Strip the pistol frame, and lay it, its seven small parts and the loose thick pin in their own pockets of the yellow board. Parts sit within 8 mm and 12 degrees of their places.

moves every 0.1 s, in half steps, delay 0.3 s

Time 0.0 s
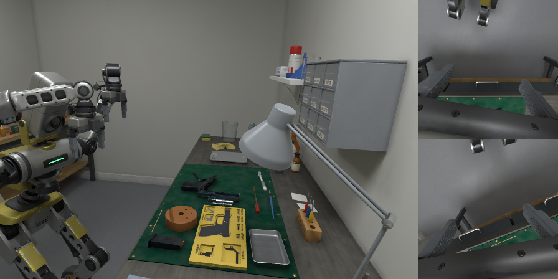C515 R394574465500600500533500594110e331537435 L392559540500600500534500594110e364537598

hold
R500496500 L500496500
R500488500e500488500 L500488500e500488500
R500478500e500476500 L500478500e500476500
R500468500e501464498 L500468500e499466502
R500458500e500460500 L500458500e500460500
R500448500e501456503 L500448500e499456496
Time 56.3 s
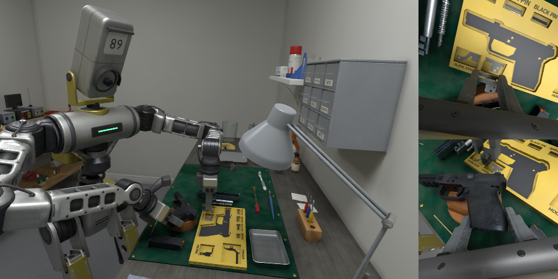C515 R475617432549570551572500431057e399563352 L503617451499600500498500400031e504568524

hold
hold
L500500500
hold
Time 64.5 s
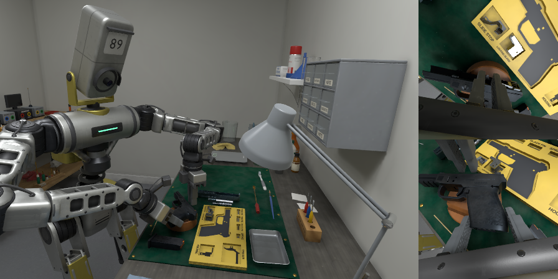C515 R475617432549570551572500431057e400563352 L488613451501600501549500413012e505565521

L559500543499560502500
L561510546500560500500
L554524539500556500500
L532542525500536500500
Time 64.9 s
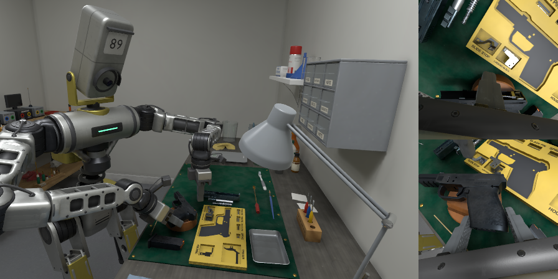C515 R475617432549570551572500431057e399563352 L496613458500600501522501402000e504563527

L513548511500514500500
L503534503
hold
hold
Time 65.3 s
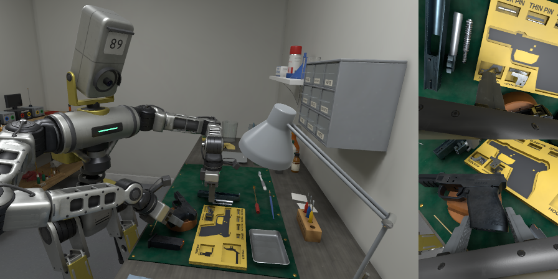C515 R475617432549570551572500431057e399563352 L505619465500600500489500401000e502563536

hold
hold
L499512497500502500500
L499522497
L498520499
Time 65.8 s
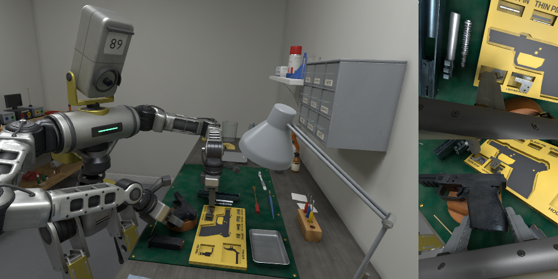C515 R475617432549570551572500431057e400563352 L505622465500600500489500401000e501565537

L500512500
L500508500
L500508500
hold
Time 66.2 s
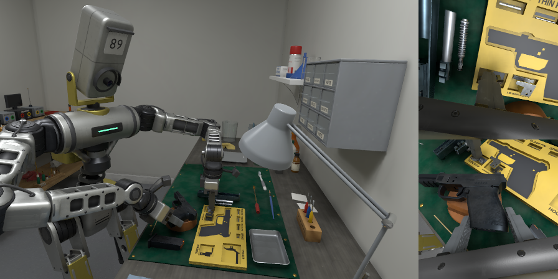C515 R475617432549570551572500431057e399563352 L505625464500600500488500401000e501566536

hold
L500494500
L500488500
L500478500
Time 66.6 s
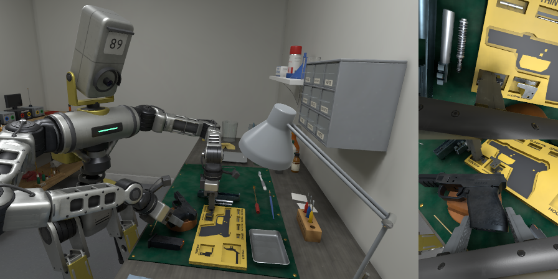C515 R475617432549570551572500431057e400563352 L505626464500600500488500401000e501567536

L500474500
L500482500
hold
hold
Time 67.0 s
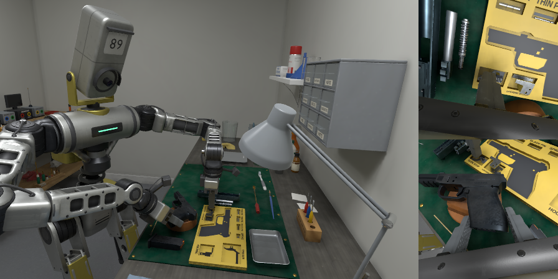C515 R475617432549570551572500431057e400563352 L505623464500600500488500401000e501566536

hold
L500474500
L495450496500494500512
L475448479498472499500
L451464463500450500500e513488460
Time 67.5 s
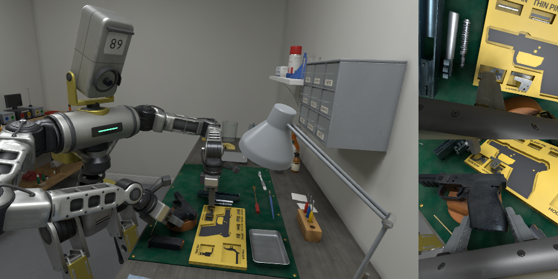C515 R475617432549570551572500431057e400563352 L505621464500600500488500401000e501565536

L439482454502440501500
L439494454503438499500
L447506463501444498500
L459510472500458500500
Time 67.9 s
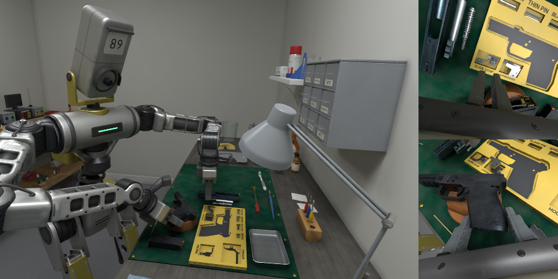C515 R475617432549570551572500431057e400563352 L500612460500600500508500400012e503562532

L476508484499476502500
hold
hold
hold
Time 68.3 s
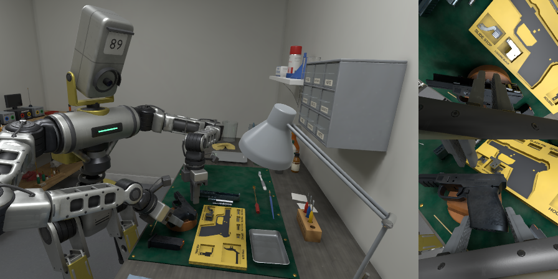C515 R475617432549570551572500431057e400563352 L489612452501600501545500411012e505564522

L502516501
L503530499
L503530499
L500520500
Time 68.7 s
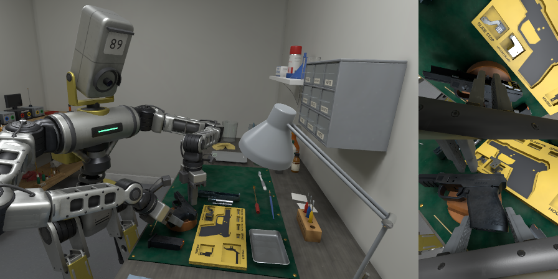C515 R475617432549570551572500431057e400563352 L488613451500600501548501413012e505565521

L500510500498500499500
hold
L500500500
L500500500500500500488
